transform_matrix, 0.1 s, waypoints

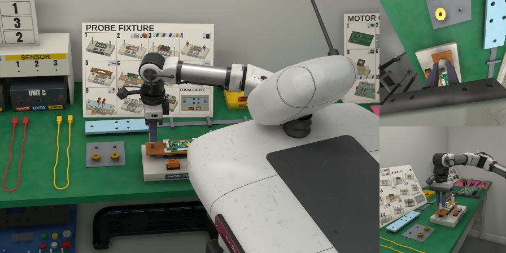R 725 99 103, 0 0 -100, 97 -26 0, 19. Camera -642 568 1205, 74 -32 -60, -37 -93 3
matrix: 0.259 0.966 -0.001 0.725 0.966 -0.259 0.002 0.099 0.002 -0.001 -1.000 0.103; gripper: 0.019

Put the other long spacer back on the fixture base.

matrix: 0.251 0.968 0.003 0.725 0.968 -0.251 0.006 0.100 0.006 0.002 -1.000 0.096; gripper: 0.014
